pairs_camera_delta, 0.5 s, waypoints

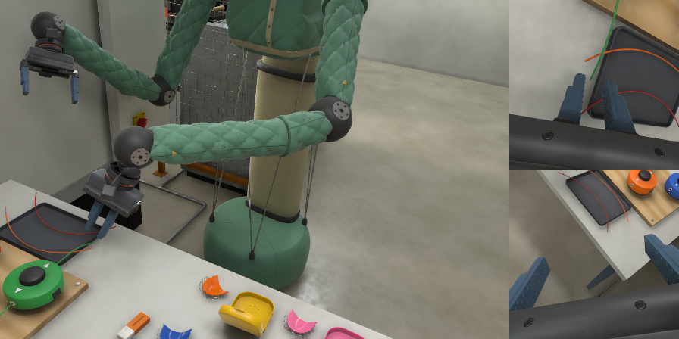R -536 -198 1094, 18 94 -30, -73 -7 -68, 110. L -343 129 902, -49 83 27, -85 -52 6, 22. Camera 1476, 8 -86 -51

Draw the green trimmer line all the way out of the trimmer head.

R: position x=+0 y=+0 z=+0 | L: position x=-17 y=+31 z=+9 rotation rx=-0.1 ry=+0.0 rz=+0.0
